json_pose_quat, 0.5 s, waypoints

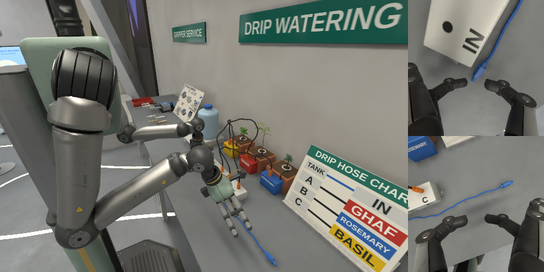R 399 -331 937, 43 -13 -89, -29 -96 0, 28, tips 0 -23 129, 23 99 132, 0 22 131, -23 100 131. L 464 105 830, -1 4 -100, -91 -41 -1, 28, tips 0 24 129, 23 -102 130, 0 -22 131, -23 -102 129. Base. Camera 115 -714 1452, 38 80 -46, 90 -44 -3
{"right": {"position": [0.399, -0.331, 0.937], "rotation": [0.036, 0.962, -0.144, 0.229], "gripper": 0.028, "thumb": [0.000, -0.023, 0.129], "index": [0.023, 0.099, 0.132], "middle": [0.000, 0.022, 0.131], "ring": [-0.023, 0.100, 0.131]}, "left": {"position": [0.464, 0.105, 0.830], "rotation": [0.014, -0.840, 0.543, 0.012], "gripper": 0.028, "thumb": [0.000, 0.024, 0.129], "index": [0.023, -0.102, 0.130], "middle": [0.000, -0.022, 0.131], "ring": [-0.023, -0.102, 0.129]}, "base": [0.000, 0.000, 0.000]}

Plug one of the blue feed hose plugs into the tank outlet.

{"right": {"rotation": [0.037, 0.962, -0.143, 0.229], "thumb": [0.000, -0.024, 0.129], "index": [0.023, 0.103, 0.129], "ring": [-0.023, 0.104, 0.128]}, "left": {"position": [0.465, 0.101, 0.827], "rotation": [0.013, -0.840, 0.543, 0.011], "thumb": [0.000, 0.023, 0.129], "index": [0.023, -0.102, 0.129], "middle": [0.000, -0.023, 0.131], "ring": [-0.023, -0.103, 0.129]}}
